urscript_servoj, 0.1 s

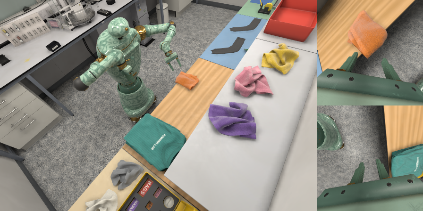R joints 141 59 -91 134 -109 116 -52, 405 -220 230, 26 0 -97, 97 1 26, 34. L joints 89 63 -84 137 62 -81 43, 527 201 65, 67 -18 -72, -69 -52 -51, 70. Torso joints 191. Base. Camera 1131 -686 1054, -41 39 -82, 80 59 -12
servoj([2.4611, 1.0222, -1.5807, 2.3437, -1.9047, 2.0231, -0.9162]) # right
rq_move(175) # right
servoj([1.5508, 1.0956, -1.4577, 2.3866, 1.0901, -1.4180, 0.7454]) # left
rq_move(93) # left
set_torso([0.191])
set_base([0.000, 0.000, 0.0000])

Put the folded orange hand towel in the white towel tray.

servoj([1.5068, 1.0421, -1.4994, 2.4325, 0.9301, -1.5313, 0.7865]) # left
